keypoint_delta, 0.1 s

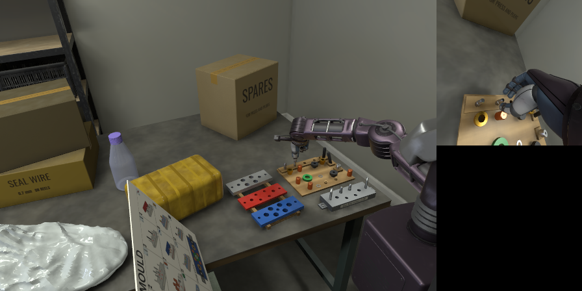R 252 681 1003, 0 100 0, 26 0 97, 17, tips 12 25 104, 20 54 105, 6 54 105, -8 34 55, -18 33 50. Base. Camera 741, -4 52 85, 100 7 0

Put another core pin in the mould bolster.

R500504500502501504500501496t500500500i500500500m500499500r500500500l501499500 B500500500
